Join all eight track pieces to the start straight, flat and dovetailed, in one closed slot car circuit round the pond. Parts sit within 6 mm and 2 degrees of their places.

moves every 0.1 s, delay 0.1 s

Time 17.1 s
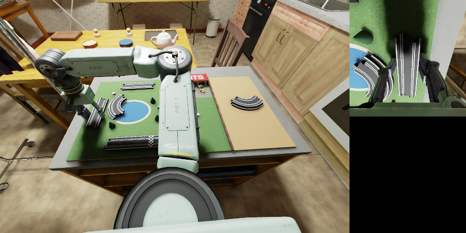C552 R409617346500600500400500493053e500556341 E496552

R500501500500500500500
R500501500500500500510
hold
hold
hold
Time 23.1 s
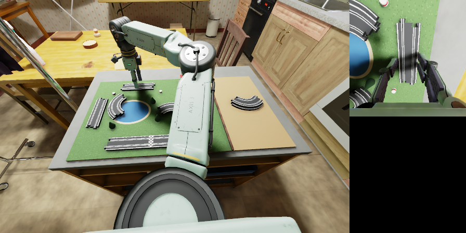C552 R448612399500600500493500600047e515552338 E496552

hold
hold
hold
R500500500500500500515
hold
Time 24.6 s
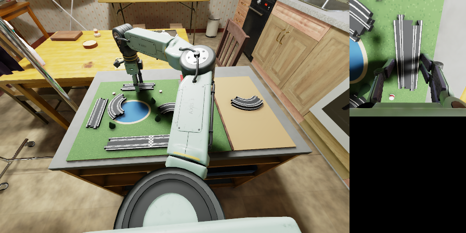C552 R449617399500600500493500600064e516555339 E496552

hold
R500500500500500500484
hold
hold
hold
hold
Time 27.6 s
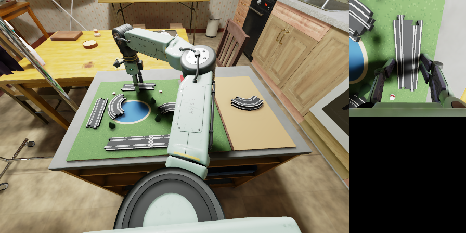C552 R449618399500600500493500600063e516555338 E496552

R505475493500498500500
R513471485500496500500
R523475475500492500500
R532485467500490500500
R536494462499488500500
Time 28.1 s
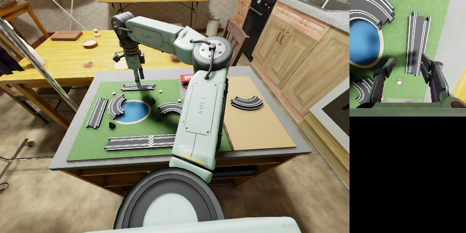C552 R456606391500600501485499599063e523548335 E496552

R537499460499488500500e549507480
R537500459499488500500e548511478
R536501461499488500500e544507475
R537501461499488499500
R536501461499488499500
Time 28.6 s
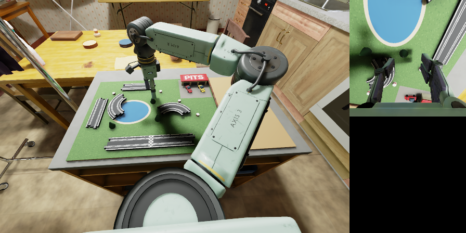C552 R474605371500600501464499593063e548549323 E496552

R532503465499490500500
R526505472498492500500
R517507482498494500500
R508507491
R502506497
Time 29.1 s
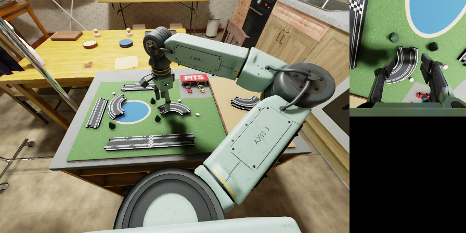C552 R488607357500600500450500587063e564551309 E496552

hold
R500500500500500500500
hold
R500501500
R500505501
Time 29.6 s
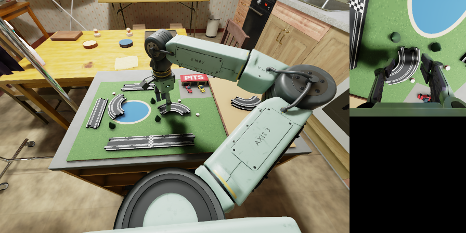C552 R488608357500600500450500587063e565551309 E496552

R500510501
R500514500
R500514500
R500512500
R500507500
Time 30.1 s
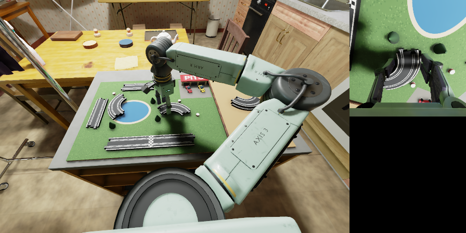C552 R488614357500600500450500587063e565554309 E496552

R500504500
hold
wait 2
R500499500500500500486
hold
R500500500
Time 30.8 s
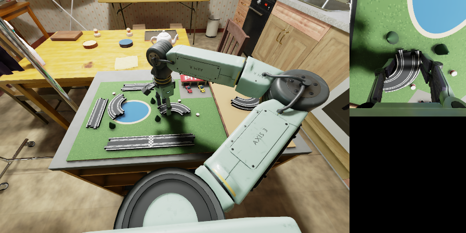C552 R488615357500600500450500587063e565555310 E496552

hold
hold
hold
R500501500500500500494
hold
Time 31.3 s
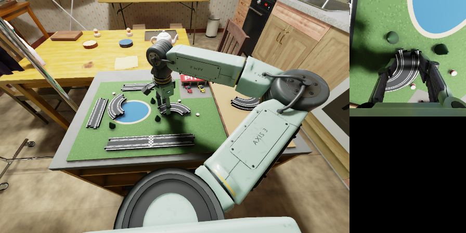C552 R488615357500600500450500587053e565555310 E496552

hold
hold
R500494500
R499487502500501500500
R498478511500504500500
R495475522500509500500
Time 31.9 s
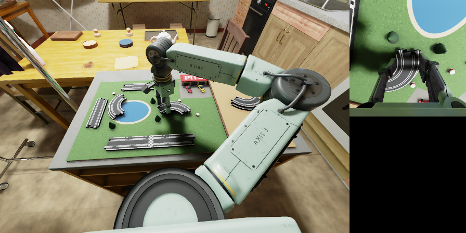C552 R488613357500600500451500587053e565554309 E496552

R492481536500515500500
R489490548500520500500
R488498554500522499500
R488501554501522499500
R488502553502522500500
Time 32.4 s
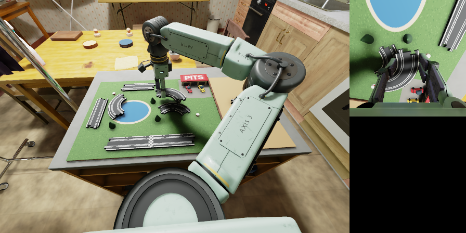C552 R484605376500600498477502597053e553550319 E496552

R488505553502521500500
R491514543501517500500
R493521530501513500500
R497520516
R499515506
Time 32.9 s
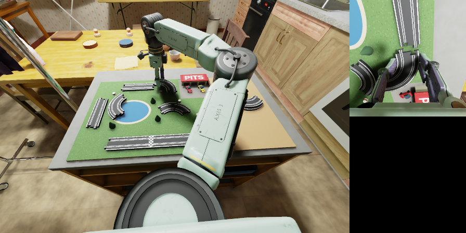C552 R478610399500600499509501600053e537553331 E496552

R501507501501501500500
hold
R500500500
hold
hold
R497500498
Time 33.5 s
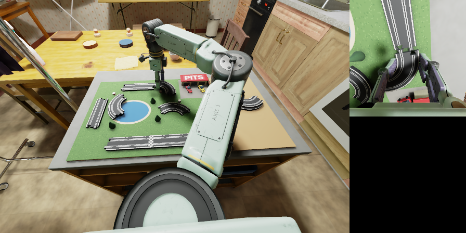C552 R478614401500600500512500599053e537555332 E496552

R495501498
R496502498
R499504499
R500506500
R500506500
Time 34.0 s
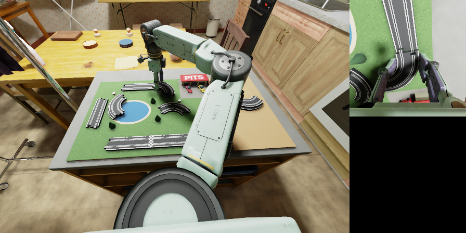C552 R477615400500600500511500599053e536556332 E496552

R500506500
R500505500
R500504500
hold
hold
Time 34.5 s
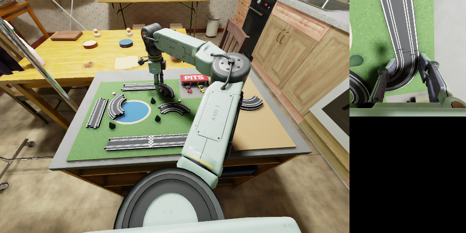C552 R477617400500600500511500599053e536557332 E496552

R500500500500500500510
hold
hold
R500500500
hold
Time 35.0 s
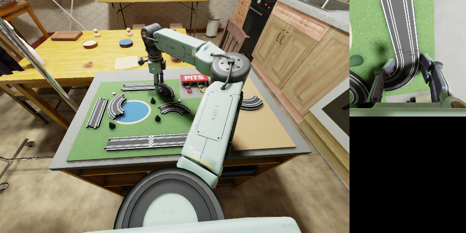C552 R477617400500600500511500599063e536557332 E496552

hold
R500494500
R501487499
R505477493500502500503
R511472485500506500503
R520476474500511500500
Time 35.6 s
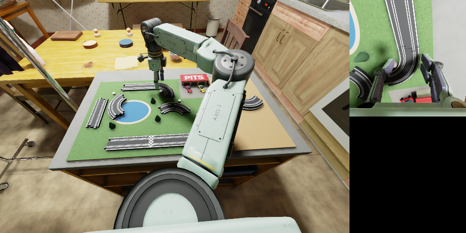C552 R478611398500600500513500599066e537554331 E496552

R526486465500514500500
R530495461499515500500
R530498459499516500500
R530500458499516500500e537499467
R530501459499516500500e536508468
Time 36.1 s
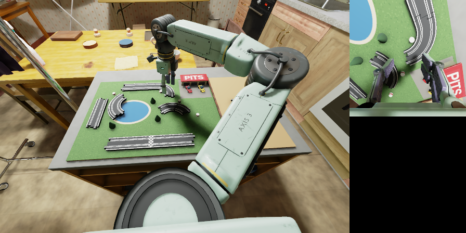C552 R492605380500600501538499592066e554547317 E496552

R531502459499517500500e534506465
R530503461499516500500
R526505465499514500500
R520509472499510500500
R512511483499506500500
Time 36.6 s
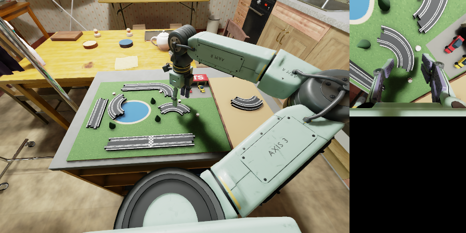C552 R506607360500600501562499579066e571548299 E496552

R505510493499503500500
R501506499
R500503500
hold
hold
R500505500
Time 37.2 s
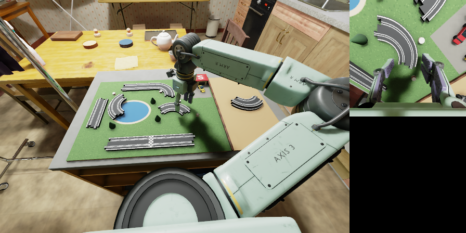C552 R509610357500600500565500576066e574549294 E496552

R500510500
R500514500
R500515500
R500512500
R500507500
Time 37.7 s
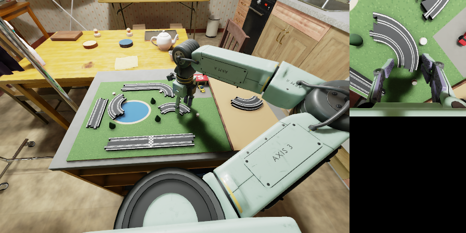C552 R509616357500600500565500576066e574551295 E496552

R500503500
R500501500
hold
hold
R500500500500500500483
hold
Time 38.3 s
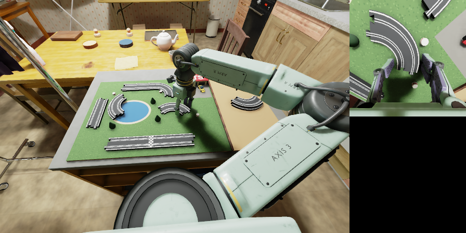C552 R509618357500600500565500576066e574552295 E496552

hold
hold
hold
hold
R500500500500500500493
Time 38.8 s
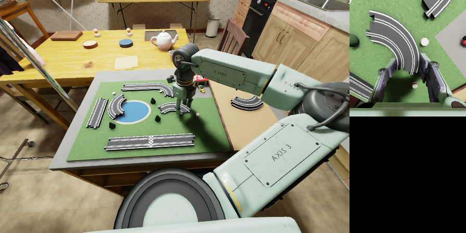C552 R509618357500600500565500576053e574552295 E496552

R500500500500500500504
hold
hold
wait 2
R500494500
R499486500
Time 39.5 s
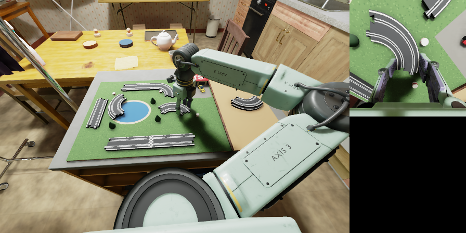C552 R509618357500600500565500576053e574552295 E496552

R492476504500498500500
R482470508500494500500
R467476514500490500500
R457486519500487500500
R452494522500486500500
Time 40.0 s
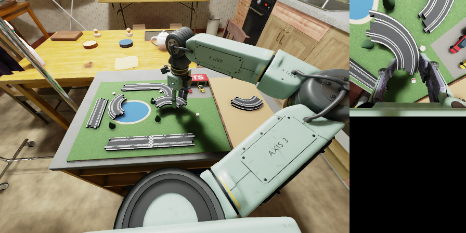C552 R501607360500600500559500581053e569547301 E496552

R451498523500485500500
R451500522501485500500
R450501522501485501500
R451501522501486501500
R451500522501485501500
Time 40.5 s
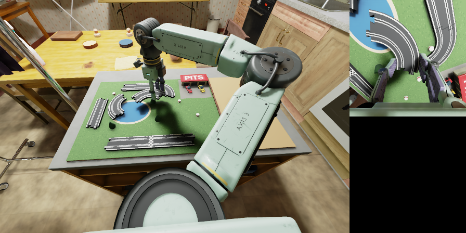C552 R476605372501600499535500594053e550548321 E496552

R451500522501485500500
R450500523501485500500
R451501522501485500500
R450500522500485501500
R451500522501485501500
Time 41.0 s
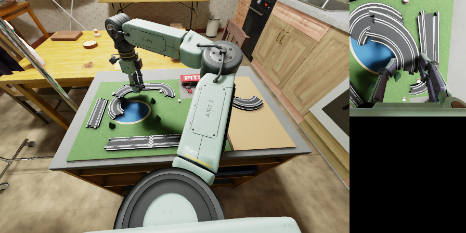C552 R450605383501600499509500600053e526551335 E496552

R451501523501485500500
R451503523501485500500
R453507522501486500500
R464514517501489501500
R475520512501492501500
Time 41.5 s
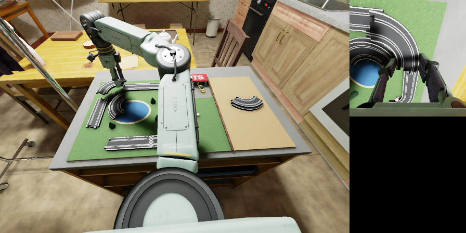C552 R425606394501600499483501598053e496555340 E496552

R487520508
R495515504
R500507501
hold
hold
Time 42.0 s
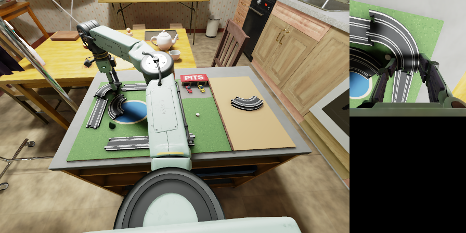C552 R418614397500600500476500597053e488560341 E496552

hold
R504500499
R508501498
R509501497
R508500498
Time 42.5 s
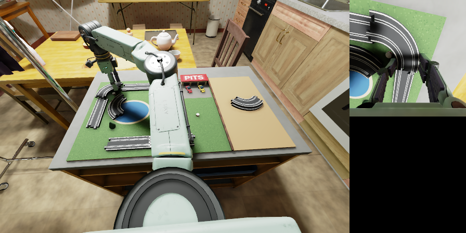C552 R420614397500600500476500597053e490560341 E496552

R504501499
R501504499
R500506499
R500506500
R500506501
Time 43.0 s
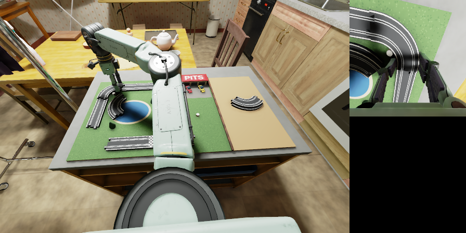C552 R421616396500600500476500597053e493561341 E496552

R500506500
R500504500
hold
hold
R500501500500500500510
hold
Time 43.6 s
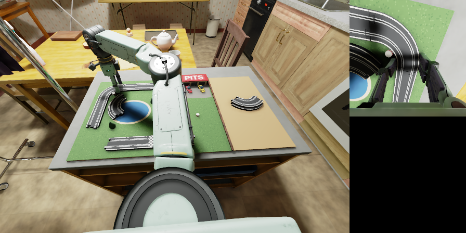C552 R421618396500600500476500597053e493561342 E496552

hold
hold
hold
hold
R500494500
R500487499500499500500
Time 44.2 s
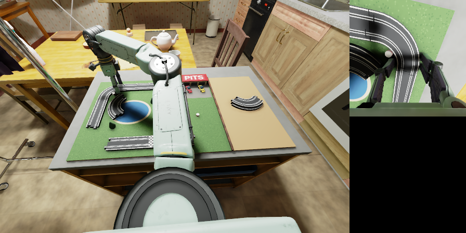C552 R421618396500600500476500597063e493562342 E496552

R502475494500494500503
R505469486500487500503
R509474477500477500500
R511485468500468500500
R513494465500465500500
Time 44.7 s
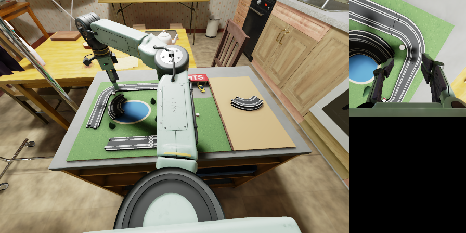C552 R424606389500600501453499588066e498556341 E496552

R513499465499465500500
R512503468499469499500
R509505474499475499500
R506507484499483500500
R503508492499491500500
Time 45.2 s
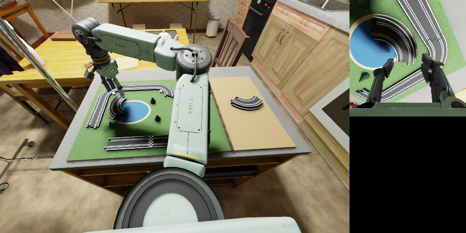C552 R430606374500600501415500552066e512555339 E496552

R501506497
hold
hold
hold
R500505500
R500510500
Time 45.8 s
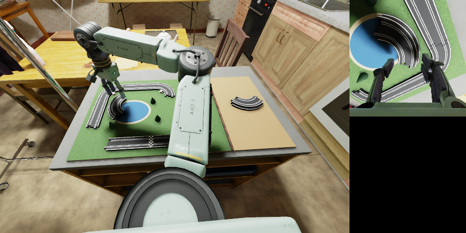C552 R430608372500600500412500548066e514556339 E496552

R500515500
R500515501
R500512500
R500508500
hold
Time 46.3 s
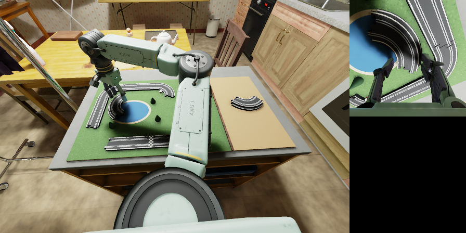C552 R430614372500600500412500548066e514559340 E496552

hold
R500500500
hold
R500500500500500500483
hold
hold
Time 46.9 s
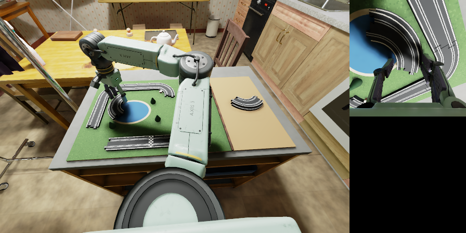C552 R430615372500600500412500548063e514560340 E496552

hold
hold
hold
R500500500500500500493
R500500500500500500504
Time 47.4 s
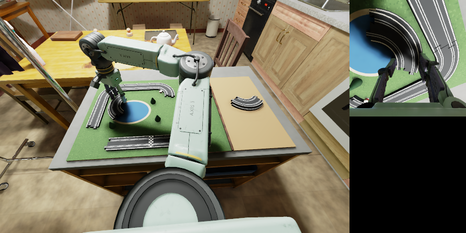C552 R430615372500600500412500548053e514559340 E496552

hold
hold
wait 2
R500494500
R502487500500499500500
R512479500500496500500
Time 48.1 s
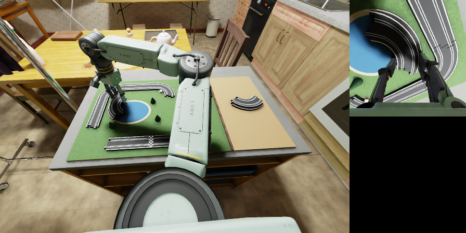C552 R430614372500600500412500548053e514559340 E496552

R525476499500492500500
R539480499500488500500
R547489499499484500500
R551497499499483500500
R552500498499483500500
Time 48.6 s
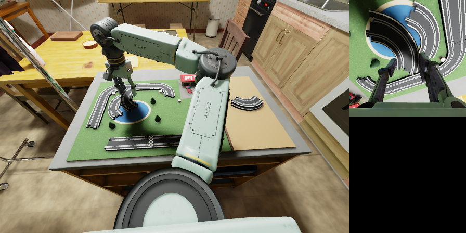C552 R447605372500600500405499530053e527556336 E496552

R552500498500483499500
R552500498500483499500
R552500498500483499500
R553501498499483499500
R551503499499483500500
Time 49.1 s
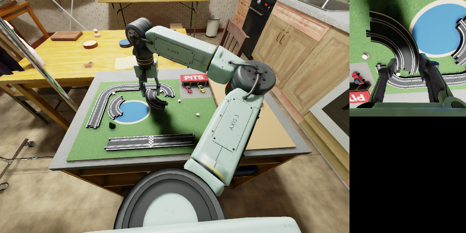C552 R474605371500600501400500499053e549559326 E496552

R548507499499484500500e530498473
R539514499500487499500e524496476
R528519499500491499500e517504484
R513518499500495500500e509509493
R505514500
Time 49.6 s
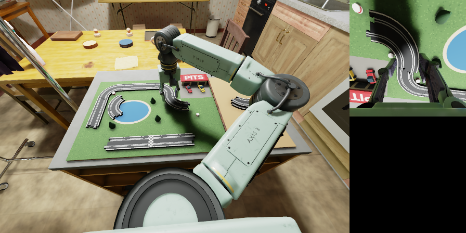C552 R494611371500600500403500477053e563561314 E496552

R501507500
hold
hold
hold
R498500504
R498500508
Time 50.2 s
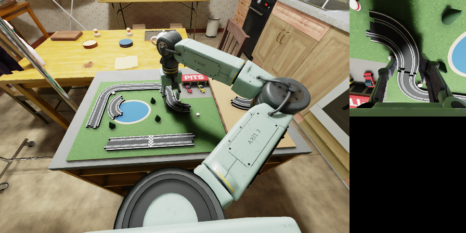C552 R495614371500600500403500476053e564562313 E496552

R498501509
R498501507
R498502504
R499503502
R500505500
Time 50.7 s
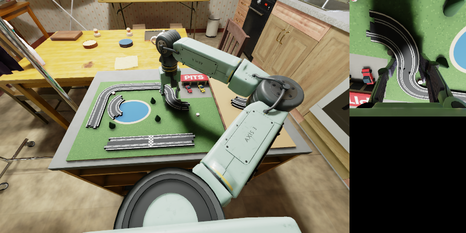C552 R494614374500600500403500476053e562563315 E496552

R500506500
R500506500
R500506500
hold
hold
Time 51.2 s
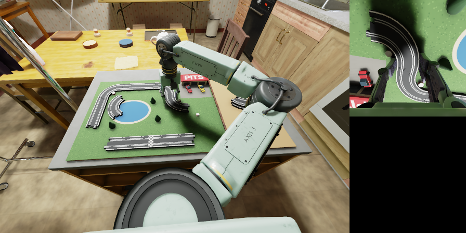C552 R494617374500600500403500476053e562564315 E496552

R500501500500500500510
hold
hold
hold
hold
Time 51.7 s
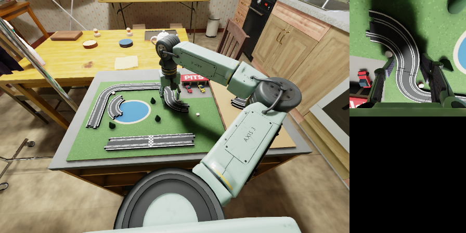C552 R494618374500600500403500476063e562564316 E496552

hold
R500493500
R499486500
R491476497500498500503
R481472493500495500503
R467477488500493500500
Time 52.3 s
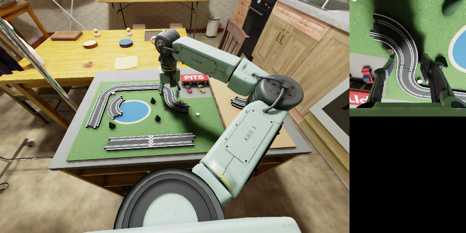C552 R492612374500600500403500475065e561561316 E496552

R456486484500491500500
R451495483499489500500
R449498483499489500500
R449500483500489500500
R448500482500489500500
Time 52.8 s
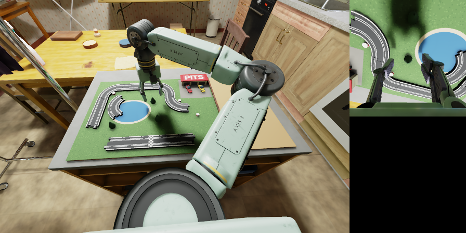C552 R471605366500600500408500460066e550557324 E496552

R449501482500489500500
R451501483500490501500
R451501482500489501500
R451501483500489501500
R457505485500491500500
